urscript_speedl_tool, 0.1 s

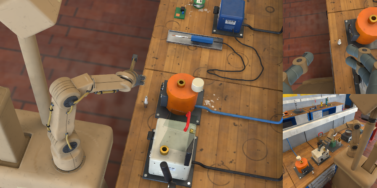R 4 1307 1026, 14 73 66, 97 4 -25, 45, tips 0 -30 122, 10 29 123, -10 29 123. Camera 2510, 2 81 59, 100 -3 0

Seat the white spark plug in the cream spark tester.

speedl(in_tool([-0.013, 0.017, 0.180, -0.37, -0.24, 0.55]), a=5)
rq_move(145)
set_thumb([0.000, 0.000, 0.000])
set_index([0.000, 0.000, 0.000])
set_middle([0.000, 0.000, 0.000])
